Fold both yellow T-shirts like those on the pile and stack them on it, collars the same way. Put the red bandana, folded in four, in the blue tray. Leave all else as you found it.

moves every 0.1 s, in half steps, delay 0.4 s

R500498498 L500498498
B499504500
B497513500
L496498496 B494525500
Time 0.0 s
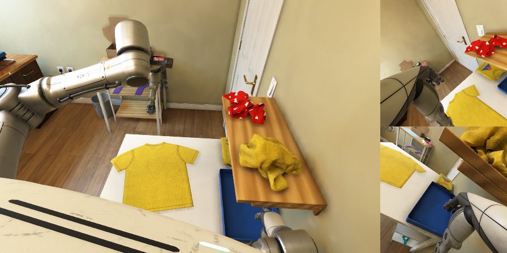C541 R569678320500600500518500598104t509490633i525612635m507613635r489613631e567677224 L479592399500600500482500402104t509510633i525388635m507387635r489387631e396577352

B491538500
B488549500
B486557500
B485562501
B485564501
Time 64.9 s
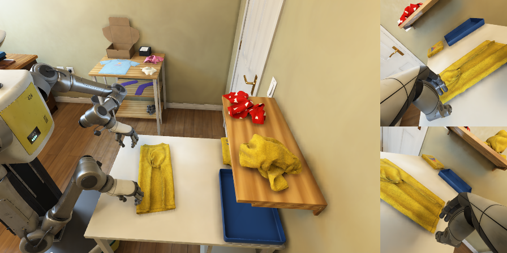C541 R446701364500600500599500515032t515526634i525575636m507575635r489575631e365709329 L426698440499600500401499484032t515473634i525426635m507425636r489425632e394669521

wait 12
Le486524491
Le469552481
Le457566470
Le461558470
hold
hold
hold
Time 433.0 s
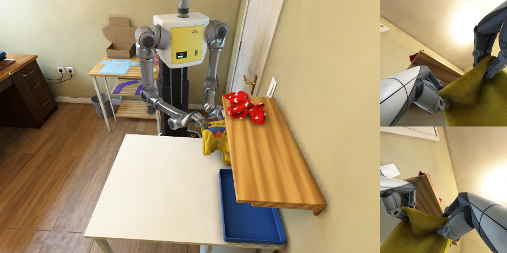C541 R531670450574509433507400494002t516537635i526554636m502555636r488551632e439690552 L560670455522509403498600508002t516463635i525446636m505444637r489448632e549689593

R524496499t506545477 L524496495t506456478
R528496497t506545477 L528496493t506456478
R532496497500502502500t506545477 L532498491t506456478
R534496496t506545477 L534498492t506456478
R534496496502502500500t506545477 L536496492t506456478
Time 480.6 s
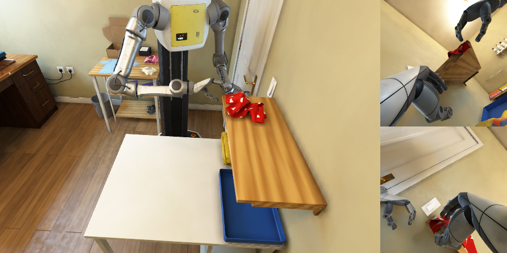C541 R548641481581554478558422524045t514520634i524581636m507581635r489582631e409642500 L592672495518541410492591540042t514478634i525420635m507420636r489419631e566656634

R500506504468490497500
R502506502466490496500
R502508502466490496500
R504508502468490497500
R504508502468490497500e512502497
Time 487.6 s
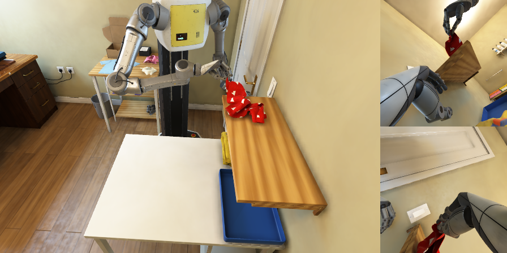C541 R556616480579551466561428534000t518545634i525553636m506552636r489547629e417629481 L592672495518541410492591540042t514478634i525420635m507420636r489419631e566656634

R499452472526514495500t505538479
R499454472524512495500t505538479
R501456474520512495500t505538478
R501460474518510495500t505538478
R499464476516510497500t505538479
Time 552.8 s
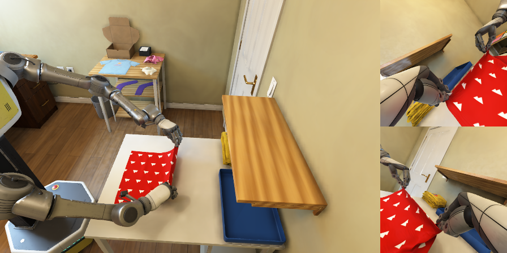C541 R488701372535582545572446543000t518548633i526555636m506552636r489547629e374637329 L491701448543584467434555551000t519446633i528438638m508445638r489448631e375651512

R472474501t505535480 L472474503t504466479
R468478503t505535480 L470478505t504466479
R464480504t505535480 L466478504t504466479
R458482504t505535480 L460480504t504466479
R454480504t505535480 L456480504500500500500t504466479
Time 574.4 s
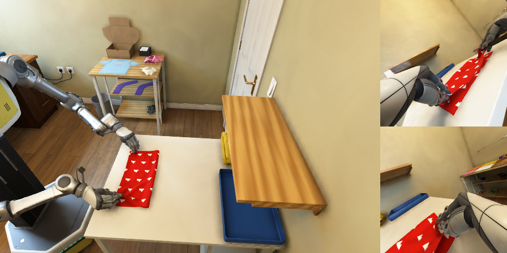C541 R427718376580547536546490412000t518548633i527555636m505550635r489548629e296706344 L428722453546582466434557549000t519447633i527439637m506447636r489447632e315693529

Ri500501500 Lt500501501m500499500
Rt500502500 L498500500m500502500
R498498498
Li500501501
R498498496 Lt500501500
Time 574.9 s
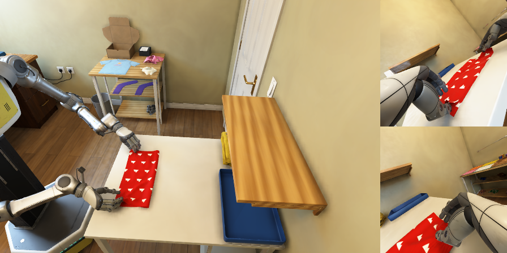C541 R427718376581547536546490411029t515528634i525573635m507572636r489572631e296706344 L428722453546582466434557549029t515471634i525427635m506426635r489429631e315693529

L498498500i500501500
R496498496
R496498496
R496498494 L496498500
R498498494
R498498494 L496496500t500502499
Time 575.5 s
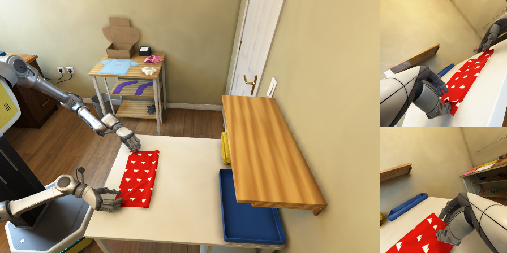C541 R427718375581547536546490412027t515529634i525572635m507572636r489572631e296706344 L428722453546582466434557549025t515470634i525428636m506428635r489428631e315693529

R498496494
R496496494 Lt500501500
R496498494 L496498502t500499500
R496498492 L494496502
R496496490 L492496504t500499500
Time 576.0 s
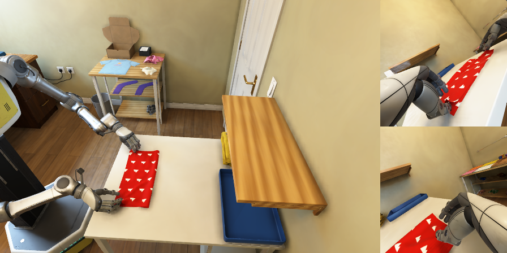C541 R426718374580547536546490411027t515529634i525572635m507572636r489572631e296706343 L428722453546582466434557549026t515470634i525429635m506428635r489428631e315693529

R495496488 L490496504
R493496486 L488496505
R493496484e499496484 L486494505
R493496484 L484494507
R493498484 L484494507
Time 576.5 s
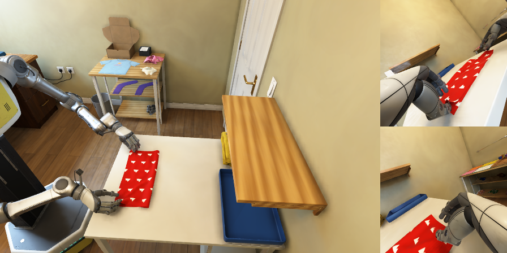C541 R426717372581547536545490411027t515529634i525572635m507572636r489572631e295706342 L427721453546582466434557549026t515470634i525429635m506428635r489428631e314693529

R493498484 L484494509
R493496486 L486494507
R493494488 L486494507
R493494488500498500500 L486492507
R495494488496494500500 L488492507500502502500
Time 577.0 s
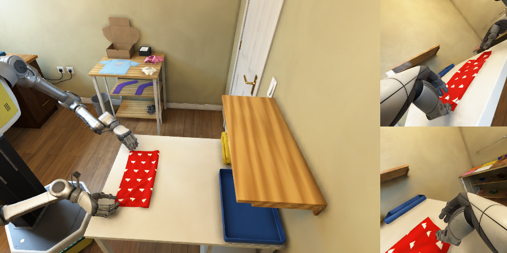C541 R425717368581547536546490411027t515529634i525572635m507572636r489572631e293705339 L424721455546582466434557549026t515470634i525429635m506428635r489428631e311693532

R495492488488486499500 L490490508502504504500
R494490490480478499500 L492488506504506504500
R494488492476472499500e509472426 L492486506506508504500
R494486490476470499500 L492486506506508506500
R494484490476472499500 L492484508504508506500
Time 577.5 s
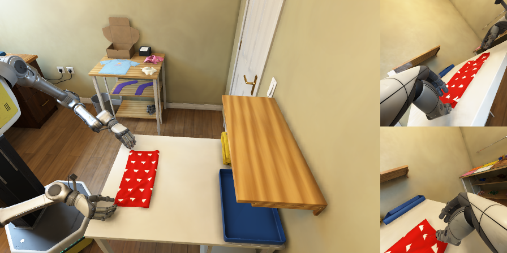C541 R423716365580547537547489413027t515529634i525572635m507572636r489572631e291704335 L420719457545582466434557549026t515470634i525429635m506428635r489428631e308691535

R494482492478472499500 L492482508504506504500
R494482494478472499500 L492484508504506504500
R494480492478472499500 L494482508504508506500
R494478492478474499500 L494480508506508506500
R494478494478474499500e527444437 L494478508506506504500
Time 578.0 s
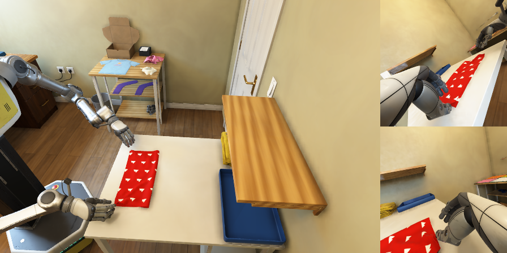C541 R422713363571555544565473429027t515529634i525572635m507572636r489572631e293697318 L418716459540585466435552556026t515470634i525429635m506428635r489428631e313684543

R496476496480474499500 L494478508504506504500
R494476496480476499500 L494480508504506504500
R494476498480476499500 L496480508504506504500
R494476498480476499500 L496478508504506504500
R496476498482476499500 L496478508504506504500
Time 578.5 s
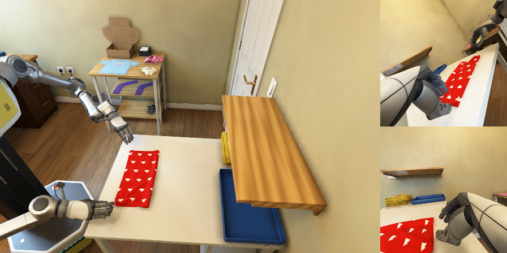C541 R421709361561563548578462451027t515529634i525572635m507572636r489572631e297685302 L417712461534588468436547561026t515470634i525429635m506428635r489428631e318675550

R496480498484478501500 L496480506504506504500
R496484498488486499500 L496488504
hold
R496498500500500500500
hold
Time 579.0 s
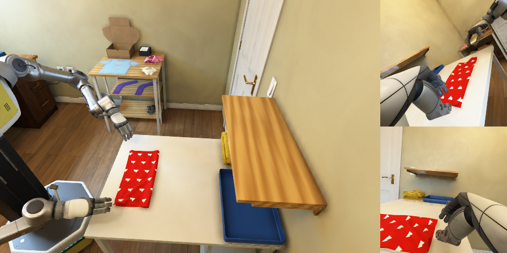C541 R419704361551572547586454477027t515529634i525572635m507572636r489573631e303671290 L416707463529591470438542566026t515470634i525429635m506428635r489428631e323665556

hold
L498498500 B500506495
B501515485
B502527474
R500496508 B503538464
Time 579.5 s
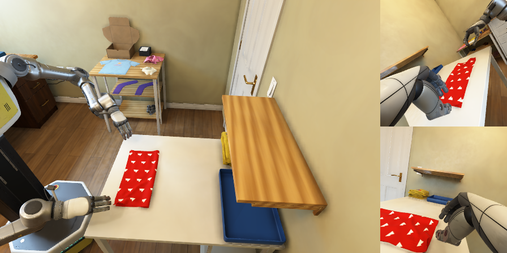C541 R419702360547575547587453487027t515529634i525572635m507572636r489573631e305666286 L415706464527591470439540568026t515470634i525429635m506428635r489428631e324662558

B504547455
B506555447
B507561441
B508566437
B508569434
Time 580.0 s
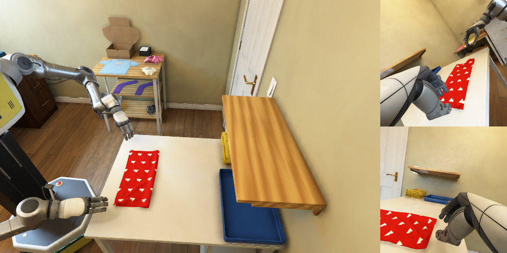C541 R415702360550575544586453481027t515529634i525572635m507572636r489573631e297666294 L419705463525591469443540572026t515470634i525429635m506428635r489428631e334662564

B508570433
B508568434
B508564438
B507559442
B505552449
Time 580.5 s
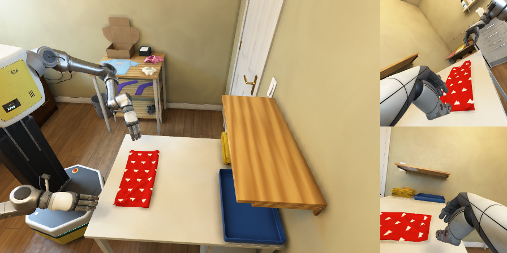C541 R405702362558575532580453463027t515529634i525572635m507572636r489573631e275666323 L430705462518591464460540582026t515470634i525429635m506428635r489428631e369662578

B504544457
L496496498500500500500 B503535467
B502524477
L496498498 B501512488
B500506494
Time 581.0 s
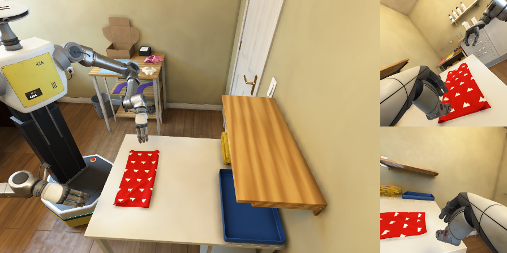C541 R396702366563575519571453448027t515529634i525572635m507572636r489573631e259666356 L441706459510591461477541589026t515470634i525429635m506428635r489428631e407662584

B500510491
B500521481
B500533471
B501544462
B502552454
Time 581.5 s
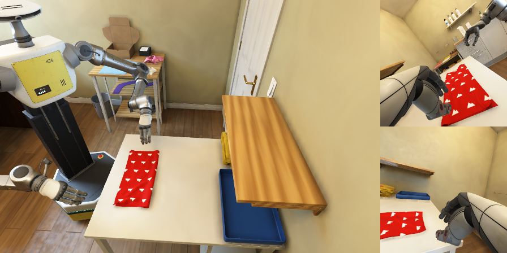C541 R392702368565575513566453442027t515529634i525572635m507572636r489573631e256666368 L445706456506591460485540590026t515470634i525429635m506428635r489428631e420662584

B502559448
B502564443
B503567439
B503569437
B503570438
